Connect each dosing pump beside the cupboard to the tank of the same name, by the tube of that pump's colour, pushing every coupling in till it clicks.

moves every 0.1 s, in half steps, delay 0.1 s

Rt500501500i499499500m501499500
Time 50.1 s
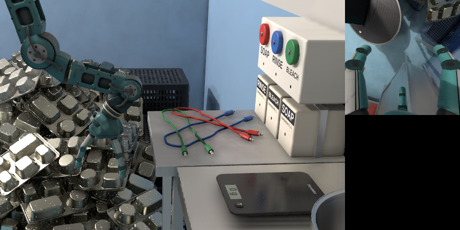C521 R456655556500600500599500513148t500416653i573542653m427542653e413570555

Rt500503500i494497501m506497501
Rt500522506i482489505m518489505
Rt500527507i482489505m518489505
Rt500527505i482489503m518489503
Rt500527502i482489502m519489502
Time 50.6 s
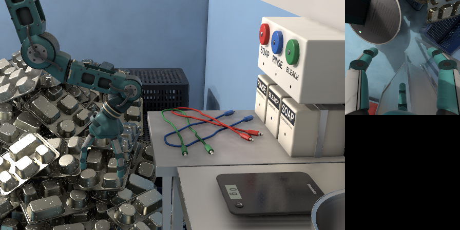C521 R456655556500600500599500513110t500439659i556532657m444532657e413570555

Rt500527499i485491500m519489500
Rt500527497i488493499m517490499
Rt500527494i493496498m516491499
Rt500522494i494497498m514492499
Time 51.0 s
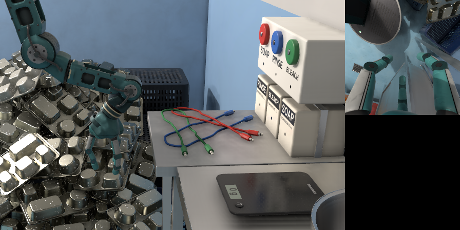C521 R456655556500600500599500513056t500474658i538522657m466519657e413570555

Ri495497497m513493498
Ri495497497m513492497
Ri495497497m513493497
Rm512493497
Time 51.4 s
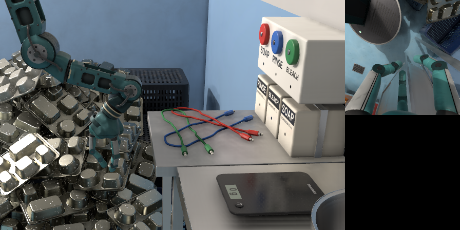C521 R456655556500600500599500513026t500491653i531518654m483510655e413570555

R504494501501494494500
R510486499502484486500
R512480500503476482500
R514474500503472480500
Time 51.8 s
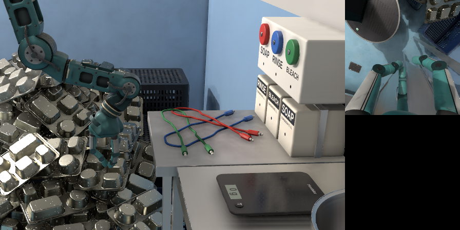C521 R458653556507600501598493521018t500492653i529517652m492505653e408571555

R514468500503472480500
R514462500501472480500
R514456500501472480500
R516452500501472482500
